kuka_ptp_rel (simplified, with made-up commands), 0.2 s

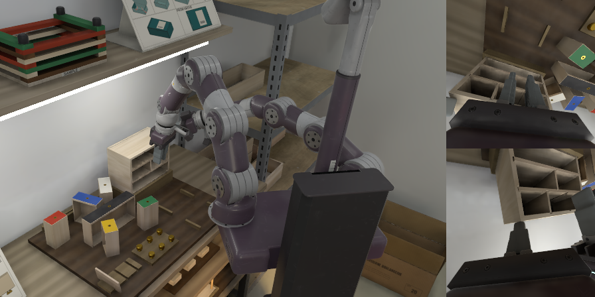R joints -33 67 8 45 -94 -37 74, 585 311 235, 24 87 -43, -96 27 0, 0. L joints 19 23 20 96 -8 32 40, 462 349 195, 12 12 -99, -79 61 -2, 22. Torso joints 761. Base. Camera -866 490 1042, 83 -23 -51, -22 -97 8

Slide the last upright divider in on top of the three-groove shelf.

R: PTP_REL {A1 0.03, A2 -0.06, A3 0.06, A4 0.05, A5 0.07, A6 -0.02, A7 -0.08}
R: GRIP(0.4)
L: PTP_REL {A1 2.54, A2 -2.36, A3 1.41, A4 3.01, A5 -0.70, A6 -1.10, A7 6.44}
